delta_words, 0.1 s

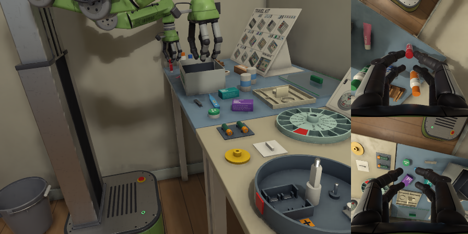R 70 150 750, 0 100 0, -37 0 93, 24, tips 18 -20 147, 18 20 147, -18 20 147, -18 -19 146. L -44 278 1364, 0 100 0, -62 0 78, 14, tips 19 15 147, 18 -16 147, -18 -16 147, -18 16 146. Base. Camera 1147, -4 41 91, 99 11 0

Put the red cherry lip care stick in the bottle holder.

R right 0 open 1t500499500i500500500m500500500r500500500 L close 4t500500499i500501499m500505500r500495500 B500500500
